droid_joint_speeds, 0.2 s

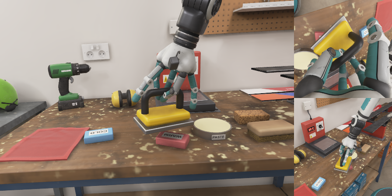R joints 11 36 120 70 13 -54, 589 -43 144, 37 15 -92, 86 -44 27, 0, tips 0 -6 145, 89 -29 145, 5 4 146, -5 3 148, -89 -29 145. Torso joints 875. Camera 260 342 288, 69 -67 -28, -71 -70 -6

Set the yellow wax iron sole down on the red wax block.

[0.13, 0.15, 0.07, 0.75, 0.04, -1.00, 0.78, 0.000, 0.000, 0.000, 0.000, 0.000, 0.000, 0.000, 0.000, 0.000, 0.000, 0.000, 0.000, 0.000, 0.000, 0.000, 0.000]
